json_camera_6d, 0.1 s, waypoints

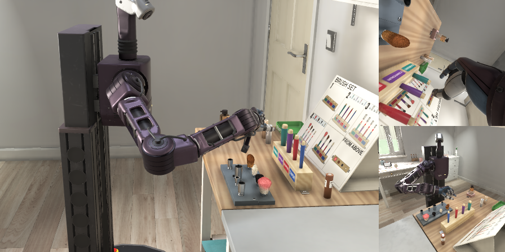R 250 2 1500, 83 18 53, -46 -32 83, 19, tips 13 18 105, 13 61 106, 5 36 62, -8 34 55, -18 33 48. Base. Camera 637, 1 -95 -32
{"arm": {"position": [0.250, 0.002, 1.500], "rotation": [-0.324, 0.928, 0.183, -0.458, -0.323, 0.828], "gripper": 0.019, "thumb": [0.013, 0.018, 0.105], "index": [0.013, 0.061, 0.106], "middle": [0.005, 0.036, 0.062], "ring": [-0.008, 0.034, 0.055], "little": [-0.018, 0.033, 0.048]}, "base": [0.000, 0.000, 0.000]}

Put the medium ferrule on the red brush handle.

{"arm": {"position": [0.222, -0.001, 1.495], "rotation": [-0.423, 0.896, 0.135, -0.433, -0.331, 0.838], "gripper": 0.018, "thumb": [0.012, 0.018, 0.105], "index": [0.013, 0.061, 0.106], "middle": [0.005, 0.036, 0.062], "ring": [-0.008, 0.034, 0.055], "little": [-0.018, 0.033, 0.048]}, "base": [0.000, 0.000, 0.000]}
